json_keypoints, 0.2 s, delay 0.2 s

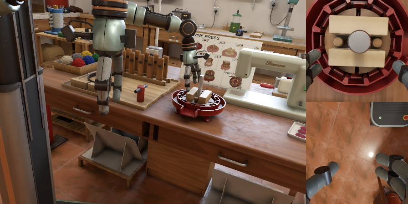R 247 -271 278, 0 -9 -100, -5 99 -9, 54, tips 0 -36 145, 12 35 146, -12 35 146. L 481 323 122, 23 -9 -97, -40 -92 -1, 107, tips 0 63 145, 12 -61 147, -12 -61 147. Base. Camera 345 -691 470, -3 91 -41, 99 6 8
{"right": {"points": [246.8, -259.9, 397.6, 248.6, -307.9, 281.5, 244.9, -233.9, 274.7], "thumb": [0.0, -36.3, 145.2], "index": [11.5, 35.2, 146.4], "middle": [-11.5, 35.2, 146.4]}, "left": {"points": [453.0, 333.9, 237.9, 455.3, 264.4, 121.3, 505.9, 380.7, 122.0], "thumb": [0.0, 62.8, 145.4], "index": [11.5, -61.2, 146.8], "middle": [-11.5, -61.1, 146.7]}, "base": [0.0, 0.0, 0.000]}

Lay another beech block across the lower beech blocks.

{"right": {"points": [245.7, -259.7, 397.8, 247.7, -308.1, 281.9, 244.0, -233.6, 274.9], "thumb": [0.0, -36.7, 145.4], "index": [11.5, 35.5, 146.4], "middle": [-11.5, 35.5, 146.4]}, "left": {"points": [382.6, 358.0, 246.9, 361.8, 308.6, 129.5, 435.6, 368.9, 129.7], "thumb": [0.0, 49.7, 145.4], "index": [11.5, -40.9, 146.8], "middle": [-11.5, -40.8, 146.7]}, "base": [0.0, -0.1, 0.000]}
